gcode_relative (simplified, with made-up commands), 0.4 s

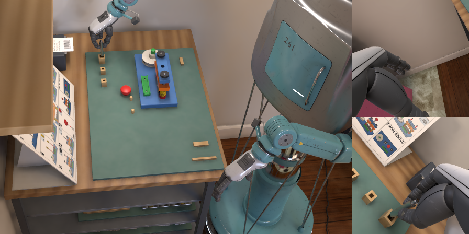R 416 -617 879, 0 0 -100, 98 -22 0, 0, tips 15 36 124, 16 58 125, 7 44 65. L 390 124 921, 0 0 -100, -100 0 0, 96, tips 15 12 123, 21 -106 124, 4 -106 125. Base. Camera 1028 626 2105, -41 -51 -76, -83 55 8

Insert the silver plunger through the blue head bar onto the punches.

T1 G91 G1 X13.8 Y71.6 Z24.5 A0.4 B-0.5 C13.0 S0.0
T1 M100 (middle) 0.1 1.1 -0.2
